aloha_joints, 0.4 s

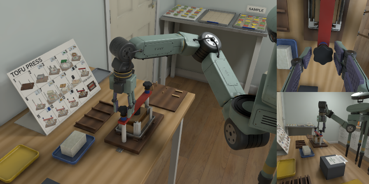R joints 52 116 -74 105 -61 97 144, 660 59 180, 0 0 -100, -100 -9 0, 47. Torso joints 599. Base. Camera 234 796 802, 37 -76 -54, -89 -45 1
[0.905, 2.026, -1.291, 1.839, -1.060, 1.692, 2.506, 0.39, 0.599, 0.000, 0.000, 0.000]

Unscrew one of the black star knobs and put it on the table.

[0.905, 2.026, -1.291, 1.838, -1.059, 1.692, 2.506, 0.22, 0.599, 0.000, 0.000, 0.000]
